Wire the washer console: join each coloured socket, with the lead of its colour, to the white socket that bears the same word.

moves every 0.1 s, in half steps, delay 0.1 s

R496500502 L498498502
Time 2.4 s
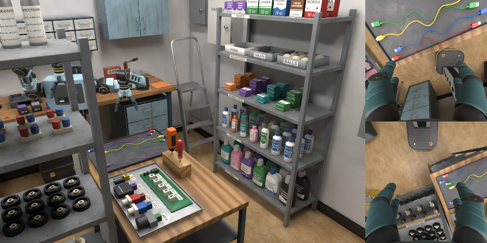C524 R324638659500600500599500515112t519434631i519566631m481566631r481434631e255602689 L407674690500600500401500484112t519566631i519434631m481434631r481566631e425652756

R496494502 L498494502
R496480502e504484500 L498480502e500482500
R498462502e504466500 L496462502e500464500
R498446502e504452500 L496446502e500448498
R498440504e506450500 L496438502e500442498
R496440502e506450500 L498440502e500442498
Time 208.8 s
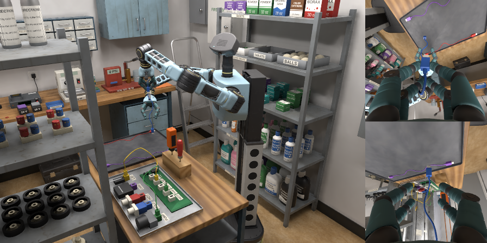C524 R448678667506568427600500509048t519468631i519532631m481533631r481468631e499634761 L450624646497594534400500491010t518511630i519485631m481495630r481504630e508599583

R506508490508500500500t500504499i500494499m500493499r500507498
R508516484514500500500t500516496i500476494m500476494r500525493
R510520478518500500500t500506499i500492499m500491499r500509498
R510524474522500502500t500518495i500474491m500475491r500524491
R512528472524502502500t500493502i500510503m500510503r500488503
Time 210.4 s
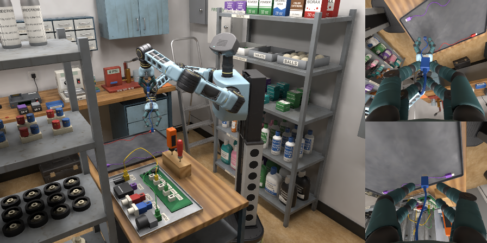C524 R451688659505585448600499508040t519472631i519528631m481527631r481472631e492628749 L450624646497594534400500491010t518511630i519485631m481495630r481504630e508599583

R502508494502498502500
R502516488504496502500t500505500i500496500m500496500r500504500
R504520486504494500500t500508498i500487496m500486496r500513497
R504520482t500501500i500498500m500498500r500501500
R504516482i500501500m500501500
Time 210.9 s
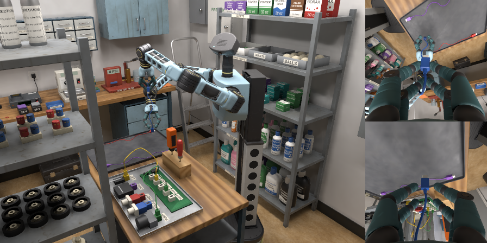C524 R451691657506586450599499510024t519479630i519519630m481519630r481480630e491628747 L450624646497594534400500491010t518511630i519485631m481495630r481504630e508599583

R504508484
R502504488i500503501
hold
hold
hold
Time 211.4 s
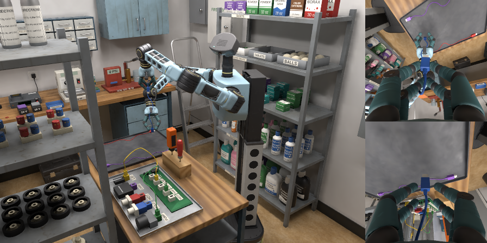C524 R451693654506586450599499511030t519477631i519523631m481522631r481477631e489629744 L450624646497594534400500491010t518511630i519485631m481495630r481504630e508599583

Rt500504500i500495500m500496500r500504500
hold
Rt500504500i500495500m500496500
Rt500504500i500495500m500496500r500504500
Rt500504500i500495500m500496500r500504500
Rt500504500i500495500m500496500r500504500
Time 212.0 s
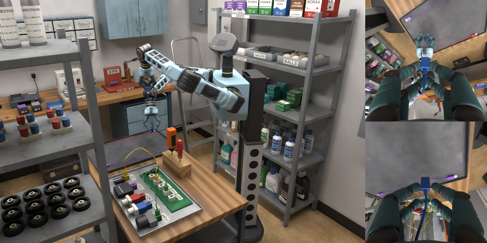C524 R451693654506586450599499511019t519482631i519517631m481518631r481482631e489629744 L450624646497594534400500491010t518511630i519485631m481495630r481504630e508599583

Rt500504500i500495500m500496500r500504500
Rt500499500i500499500m500496500r500504500
Rm500496500r500504500
Ri500500499m500496500r500504500
Rm500496500r500504500
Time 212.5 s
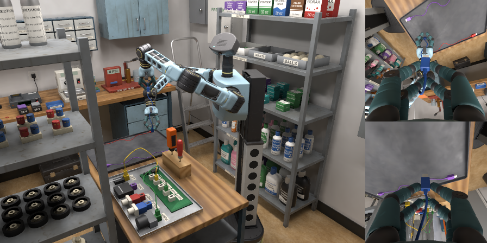C524 R451693654506586450599499511016t519483631i519515632m481512631r481487631e489629744 L450624646497594534400500491010t518511630i519485631m481495630r481504630e508599583

Rm500496500r500504500
Rm500501500r500504500
Rr500504500
Rr500504500
Rt500507498i500490496m500489496r500509496
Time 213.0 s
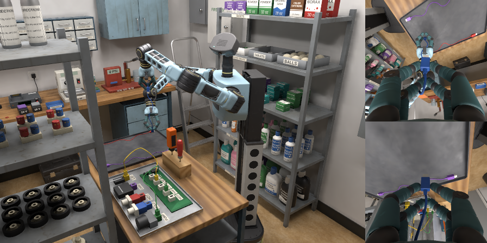C524 R451693654506586450599499511016t519483631i519515631m481510631r481492631e489629744 L450624646497594534400500491010t518511630i519485631m481495630r481504630e508599583

Rt500520491i500471484m500470483r500526483
Rt500530482i500458468m500458466r500537467
R504498502t500531480i500456464m500459462r500539463
R502488508m500459462r500539463
R502474518t500529482i500456463
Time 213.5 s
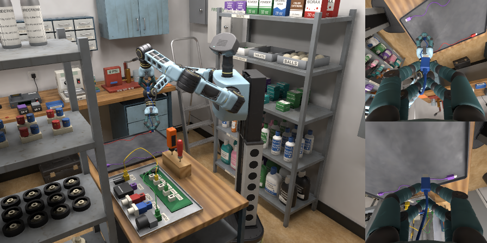C524 R451693654506586450599499511010t519487629i519512630m481506629r481496629e489629744 L450624646497594534400500491010t518511630i519485631m481495630r481504630e508599583

R498450530 L500504492
R492430542498500500500 L496510484
R478416542 L492520470502500498500
R462408536496498500500 L486530458504500498500
R444404526 L480538448
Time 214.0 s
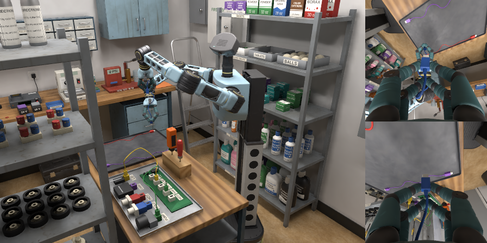C524 R448680662506586449599500511010t519487629i519512630m481505629r481496629e492626750 L449626643497594535400500491010t518511630i519485631m481495630r481504630e508601581

R432400516496500500500 L478542440504500500500
R430402512 L478542438504500500500
R434410510 L478544438504500498500
R450428508498500502500 L478544440504500498500
R464448506 L478544440504500498500
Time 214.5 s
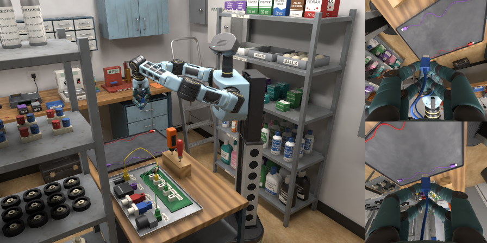C524 R433659665506584447599499511010t519487629i519512630m481505629r481496629e490620743 L443636630498592538400502491010t518511630i519485631m481495630r481504630e508607573

R482472504 L478544440504500500500
L478544440504500500500
R502496500 L478544440504500498500
L478542440504500498500
L480542444
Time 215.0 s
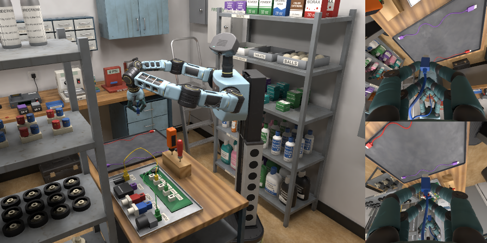C524 R429654666506584446599500511010t519487629i519512630m481505629r481496629e489618739 L437646616500591542400504492010t518511630i519485631m481495630r481504630e508613568

L482538450502500500500
L486530460502500500500
L492520472502500500500
L498510486
hold
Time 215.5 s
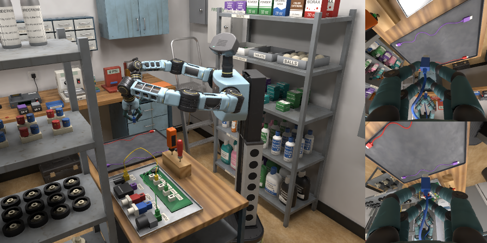C524 R429654666506584446599500511010t519487629i519512630m481505629r481496629e489618739 L434654606500590544400504492010t518511630i519485631m481495630r481504630e508618567

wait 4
R502500502 L504498502
hold
hold
hold
B500501501
B499506508
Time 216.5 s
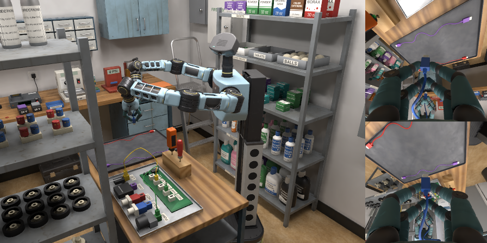C524 R429654666506584446599500511010t519487629i519512630m481505629r481496629e489618739 L434654606500590544400504492010t518511630i519485631m481495630r481504630e508618567

B498516522
R506498494500500500500 B496527537
R506496486 B495537551
B493545561
L506498494502500500500 B492550568
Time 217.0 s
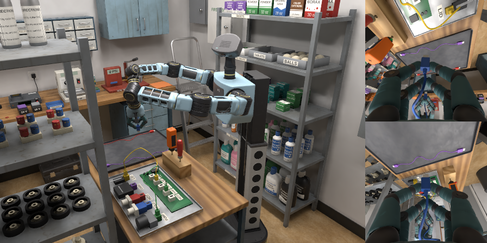C524 R433654635513584447597500523010t519487629i519512630m481505629r481496629e485618719 L445654576495590543402504480010t518511630i519485631m481495630r481504630e521618550

B491552571
L506496506 B492551571
Rt500528483i500456462 B492547566
B493541558
B495534547
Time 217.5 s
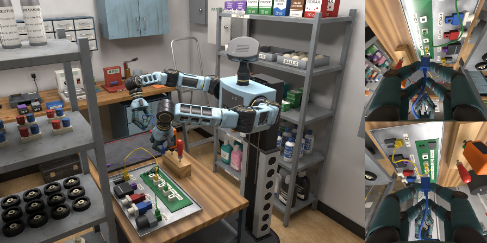C524 R454654573525584452588500547010t519487629i519512630m481505629r481496629e482618668 L480654519484590541410505456010t518511630i519485631m481495630r481504630e560618513

B497524533
B499512517
hold
hold
hold
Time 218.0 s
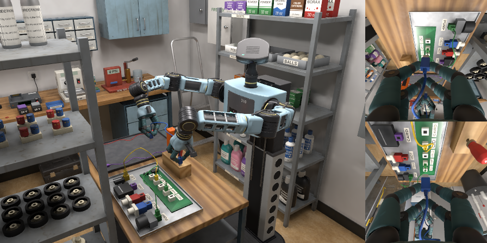C524 R463654556529584454584500554010t519487629i519512630m481505629r481496629e484619648 L494654504481590540415505448010t518511630i519485631m481495630r481504630e577618502

hold
hold
hold
hold
hold
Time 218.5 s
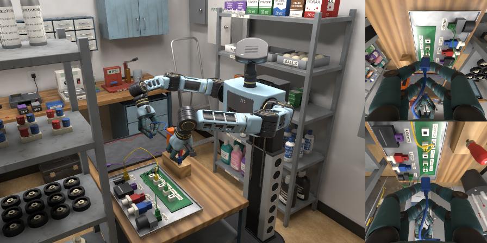C524 R463654555529584454584500554010t519487629i519512630m481505629r481496629e484618648 L494654504481590540414505448010t518511630i519485631m481495630r481504630e577618502

hold
hold
hold
hold
Re504488494
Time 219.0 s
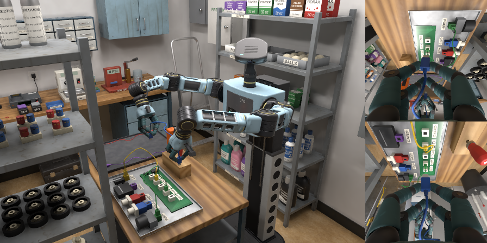C524 R463654556529584454584500554010t519487629i519512630m481505629r481496629e484618648 L494654504481590540414505448010t518511630i519485631m481495630r481504630e577618502

Re510468494
Re516452490
Re520446486
Re524446482
R502498502e526448478
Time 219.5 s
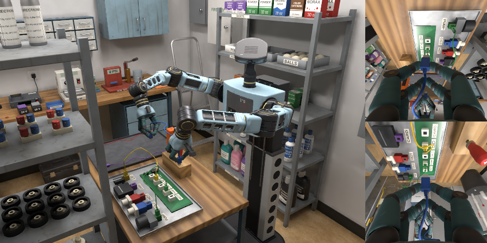C524 R463654556530584454584500554010t519487629i519512630m481505629r481496629e486611647 L494654504481590540414505448010t518511630i519485631m481495630r481504630e577618502

Re530450472
Rt500528484i500456461e532454468
Re534458464
Re530468466
hold
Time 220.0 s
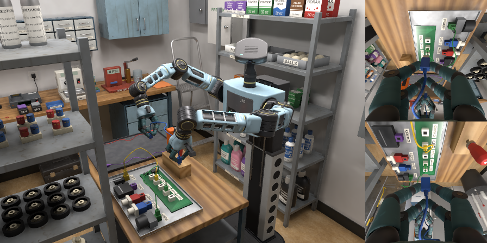C524 R463654556529584454584500554010t519486629i519512630m481505629r481496629e493599642 L494654504481590540414505448010t518511630i519485631m481495630r481504630e577618502

hold
hold
hold
R506512498 L506504500
R512528488500500498500e486524494 L510512494
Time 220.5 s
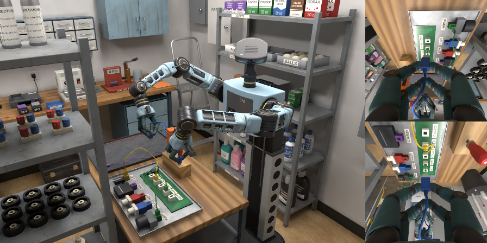C524 R463654556529584454584500554010t519486629i519512630m481505629r481496629e496597640 L494654504481590540414505448010t518511630i519485631m481495630r481504630e577618502

R520552474498500498500e474544494 L518524484
R524574462496500496500e468562488 L522534476
R528590454496498496500e468578482 L528542470
R532598450496498494500e474584474 L530546468
R530600454496500496500e476590476 L532546468
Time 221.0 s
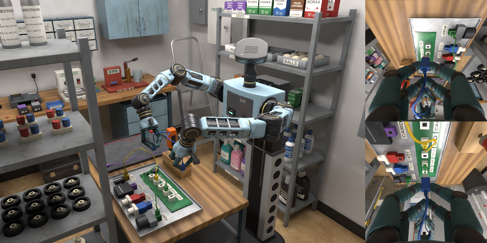C524 R468669548532583454583499555010t519486629i519512630m481505629r481496629e491606638 L498661499481590540414504448010t518511630i519485631m481495630r481504630e581621499

R528598460496500496500e488578470 L528542472
R522590472e494566472 L522532480
R516584480e500558472 L516522488
R512576488e502550476 L510510496498502498500
R506566494e504542478
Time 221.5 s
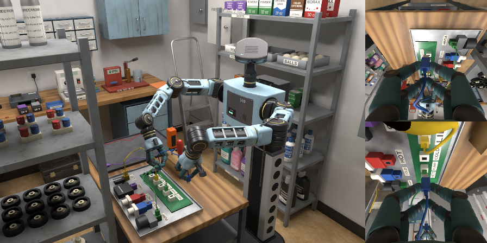C524 R473690540534581452583497555010t519486629i519512630m481505629r481496629e488622632 L503669494481590540414504448010t518511630i519485631m481495630r481504630e586625496

R504552500 L502500502
R502540502
R502524504
R502514504
hold
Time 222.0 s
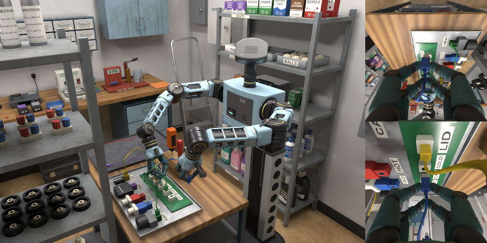C524 R473700539534581452583498555010t519486629i519512630m481505629r481496629e488628630 L503669493482590539414505449010t518511630i519485631m481495630r481504630e586625496

hold
R502500502
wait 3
R502506502i500456460
R500514502
R502520500
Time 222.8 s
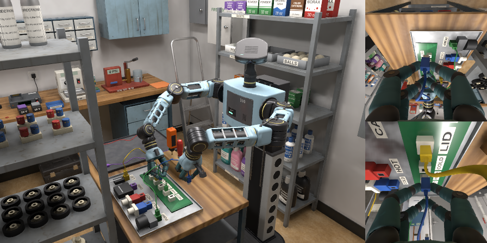C524 R473701539534581452583498555010t519486629i519512630m481505629r481496629e488629629 L503669493482590539414505449010t518511630i519485631m481495630r481504630e586625496

R504520498
R506518496
R506516496
R504514500
R502510504
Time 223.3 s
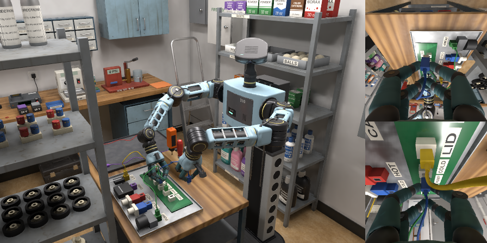C524 R474706538534581452583498555010t519486629i519512630m481505629r481496629e489633627 L503669493482590539414505449010t518511630i519485631m481495630r481504630e586625496

R500508504
R500508504
hold
hold
R502510504
R502514504498500500500t500531481i500454454m500457456r500541457
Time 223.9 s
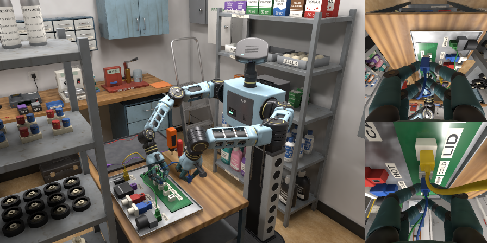C524 R474706538534581452583498555010t519486629i519512630m481505629r481496629e489634627 L503669493482590539414505449010t518511630i519485631m481495630r481504630e585625497

R502520504t500532480i500453452m500457454r500542455
R502524504
R500524502
R500524502t500534476i500454456r500542454
hold
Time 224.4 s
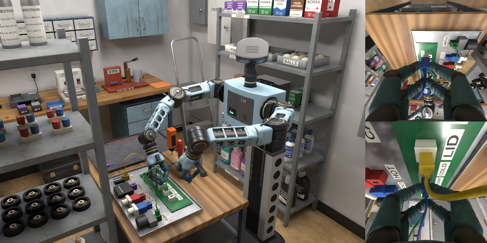C524 R474708538533581451584499555009t518486629i519512629m481505629r481497629e489635627 L503669494482590539414505449010t518511630i519485631m481495630r481504630e585625497

hold
hold
R500504504
R500496504
R500490504
R500488504
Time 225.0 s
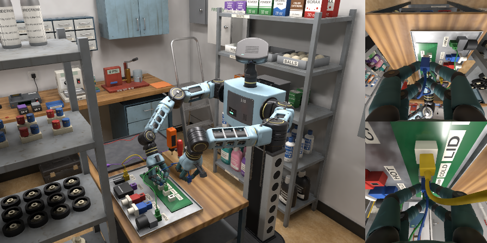C524 R474708538534581452583498555009t518487629i519513630m481505629r481497629e490635627 L503669493482590539414505449010t518511630i519485631m481495630r481504630e585625497

hold
hold
hold
hold
R502506504
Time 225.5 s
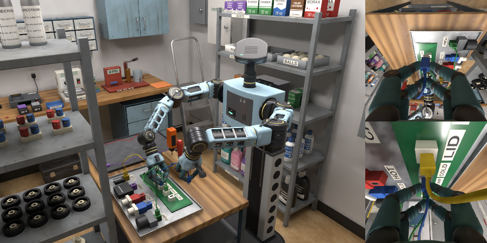C524 R474708538534581452583498555009t518487629i519513630m481505629r481497629e489634628 L503669493482590539414505449010t518511630i519485631m481495630r481504630e586625496

R502518504
R502520504
hold
R500510504
R500502504t501526485i500460469m500463468r500536468
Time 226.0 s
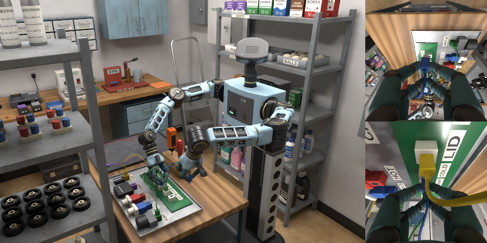C524 R474708538533580451584499555009t518487628i519513630m481505629r481497629e489636627 L504669494482590539414505449010t518511630i519485631m481495630r481504630e586625496

R500498504t500509496i500484493m500485492r500514492
Rt500499500i500501500m500501500r500499500
R502498506t500497500i500503500m500503500r500497500
Rt500495500i500504500m500505500r500496500
R502498504t500488501i500509500m500514500r500484500
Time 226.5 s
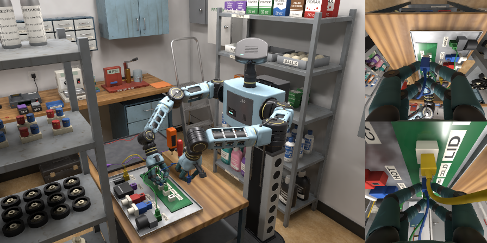C524 R473708538534581452584498555015t518485629i519516630m481508630r481494630e489635627 L503669493482590539414505449010t518511630i519485631m481495630r481504630e586625496

R502498504t500488502m500514501r500484501
R500494506t500495502i500505501m500512501
R498490510r500493501
R490480514 L502498504
R484472518
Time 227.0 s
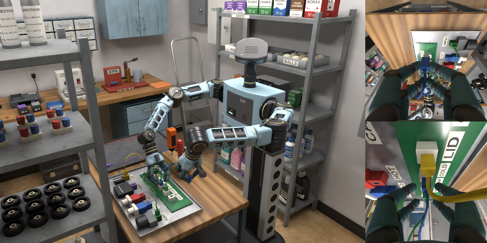C524 R473708538534581452583498555033t518474631i519524631m481522631r481479630e489634628 L503669493482590539414505449010t518511630i519485631m481495630r481504630e586625496

R474462518
R466454514r500499500
R456448504
R454448496m500501500
R458448492
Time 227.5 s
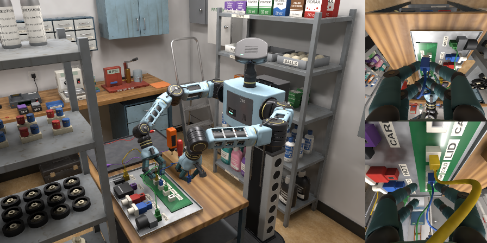C524 R466699541534581451583498555032t518476631i519524631m481523631r481477631e488632629 L503669493482590539414505449010t518511630i519485631m481495630r481504630e586625496

R464452492
R476462496
R488472500
R498484504
hold
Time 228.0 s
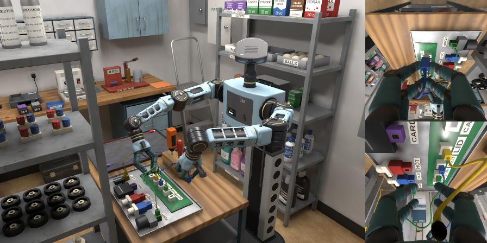C524 R458689538534581452583498555032t518476631i519524631m481524631r481476631e495636618 L503669493482590539414505449010t518511630i519485631m481495630r481504630e586625496

hold
hold
hold
R502490514
R502478522
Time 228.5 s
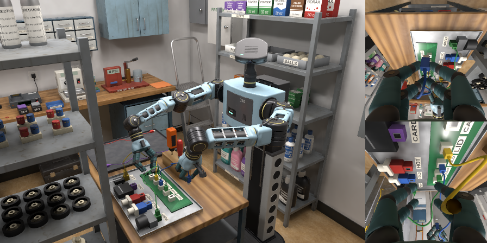C524 R458689538534581452583498555032t518476631i519524631m481524631r481476631e496637617 L503669493482590539414505449010t518511630i519485631m481495630r481504630e586625496

R500460536
R500446548
R502432556
R506422558e482432566
R516414556
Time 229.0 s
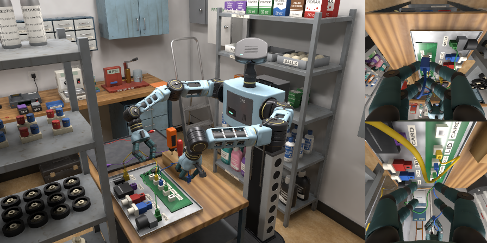C524 R457678546533581451584499555032t518476631i519524631m481524631r481476631e488625630 L503669493482590539414505449010t518511630i519485631m481495630r481504630e586625496

R524410550
R528410540
R526414530
R518430518
R510448510
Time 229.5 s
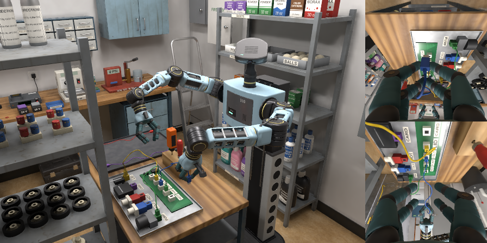C524 R461659555533581451584499555032t518476631i519524631m481524631r481476631e487610645 L503669493482590539414505449010t518511630i519485631m481495630r481504630e586625496

R506470504
hold
hold
hold
R502500504
B499500494
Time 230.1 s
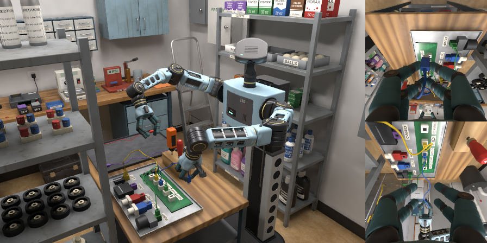C524 R462654556534581451583498555032t518476631i519524631m481524631r481476631e488607646 L503669493482590539414505449010t518511630i519485631m481495630r481504630e586625496

B498499483
B498498469
B497498458
B495497447
B494497439
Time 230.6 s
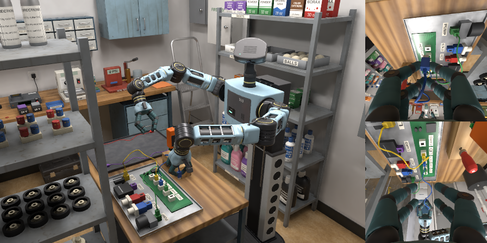C524 R458654568530581449588498548032t518476631i519524631m481524631r481476631e491607656 L493669502485590541410505456010t518511630i519485631m481495630r481504630e576625499

B494497432
B493497427
B493496423
B493496422
B493496424
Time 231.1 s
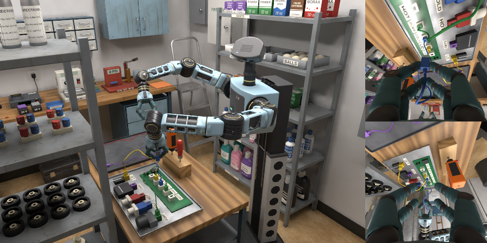C524 R452654613514581443598498521032t518476631i519524631m481524631r481476631e507607684 L467669540497590543401505484010t518511630i519485631m481495630r481504630e549625511

B493496428
B494497433
B495497440
B496498449
B496498460
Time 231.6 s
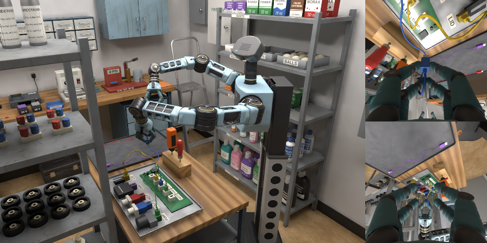C524 R457654653499581441600498496032t518476631i519524631m481524631r481476631e529607709 L454669578508590542401505509010t518511630i519485631m481495630r481504630e524625530

B497499472
B499499484
hold
L502500498502498500500
hold
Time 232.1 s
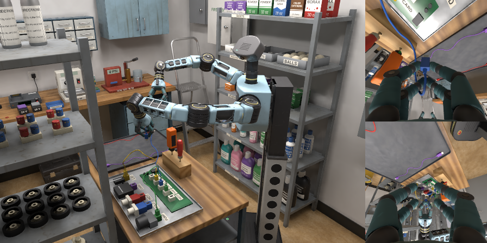C524 R461654664495581441599498489032t518476631i519524631m481524631r481476631e538607716 L452669589511590542401505516010t518511630i519485631m481495630r481504630e517625539

hold
hold
hold
hold
hold
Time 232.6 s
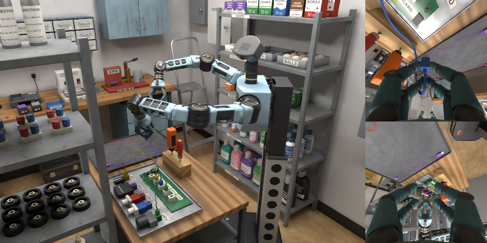C524 R460654663495581441599498489032t518476631i519524631m481524631r481476631e538607716 L452669589511590542401505515010t518511630i519485631m481495630r481504630e517625538

hold
L506500484500496500500
L508504464500492500500
L510508432500484500500
L512512404500478500500
L514514384500472500500
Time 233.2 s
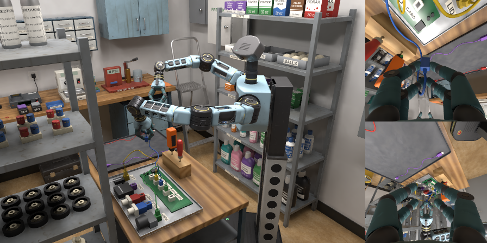C524 R460654663495581441599498489032t518476631i519524631m481524631r481476631e538607716 L452670584509590543401505511010t518511630i519485631m481495630r481504630e520626534

L516516374500470500500
L518518372500468500500
L518518372500470500500
L516518372500470500500
L516518372500470500500
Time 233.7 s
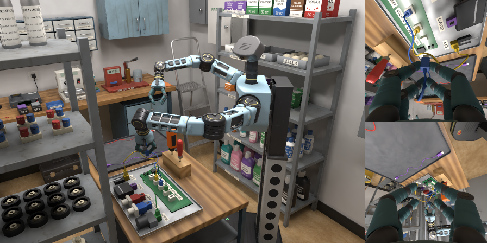C524 R460654663495581441599498489032t518476631i519524631m481524631r481476631e538607716 L456675553498590544401505485010t518511630i519485631m481495630r481504630e532629519

L516518372498468500500
L516516372498468500500
L516516374500468500500
L516518376500470500500
L514524390500472500500
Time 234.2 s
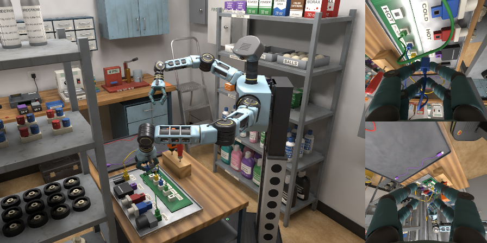C524 R460654663495581441599498489032t518476631i519524631m481524631r481476631e538607716 L458679523487589543408505461010t518511630i519485631m481495630r481504630e541631511

L510534408498476500500
L504550442498484500500
L500564472498490500500e488512506
L496570496e486512508
L496566506
